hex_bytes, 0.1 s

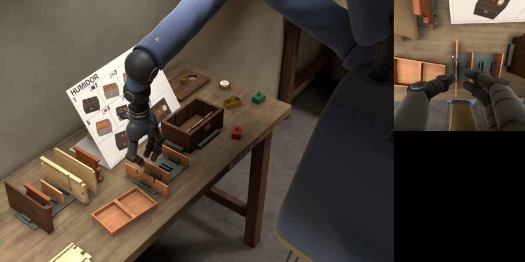R -160 1057 1212, 2 100 6, 63 -7 77, 16, tips 0 -20 177, 15 18 178, -15 19 178. Base. Camera 1175, 0 62 79, 100 0 0

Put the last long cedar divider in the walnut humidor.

7FF7F18488047EF801E4A800800800800800800800800800800800800
